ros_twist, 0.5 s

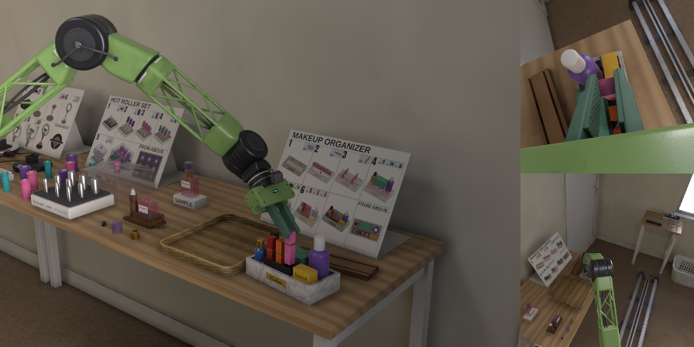R 1110 -94 142, 54 -47 -70, -65 -76 0, 18. Base. Camera 1181 -1486 745, -10 95 -31, 99 11 0

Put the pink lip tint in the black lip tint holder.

twist: {linear: {x: 0.001, y: 0.000, z: -0.023}, angular: {x: 0.00, y: 0.00, z: 0.00}}
gripper: {position: 0.000}
cmd_vel: {linear: {x: 0.000, y: 0.000}, angular: {z: 0.000}}
